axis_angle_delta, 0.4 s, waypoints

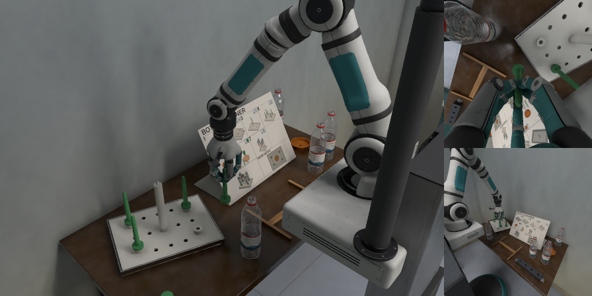R 466 105 213, 0 -1 -100, 92 -38 0, 8, tips 0 -12 146, 12 -4 146, 8 10 146, -7 9 146, -11 -4 146. Base. Camera -268 843 997, 59 -59 -54, -71 -70 -2

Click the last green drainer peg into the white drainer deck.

position: 3.3 9.7 0.3; rotation: 0.02 0.01 1.00 19.5; gripper: 0.0; thumb: 0.0 1.0 -0.5; index: -1.5 0.5 -0.9; middle: -0.7 -1.1 -0.8; ring: 0.9 -1.2 -0.9; little: 1.5 0.5 -1.0
base: 0.0 0.0 0.0
